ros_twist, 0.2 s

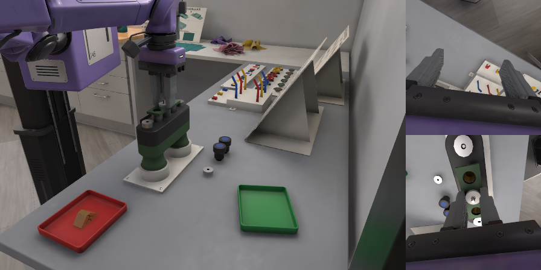R 394 -278 1028, 0 0 -100, -95 32 0, 24. L 345 98 1114, 0 0 -100, 0 100 0, 94. Base. Camera 546 -909 1269, -8 89 -46, 99 10 2

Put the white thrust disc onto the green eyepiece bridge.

right_twist: {linear: {x: 0.000, y: 0.000, z: 0.000}, angular: {x: 0.00, y: 0.00, z: 0.00}}
right_gripper: {position: 0.041}
left_twist: {linear: {x: 0.000, y: 0.000, z: 0.000}, angular: {x: 0.00, y: 0.00, z: 0.00}}
left_gripper: {position: 0.094}
cmd_vel: {linear: {x: 0.000, y: 0.000}, angular: {z: 0.00}}
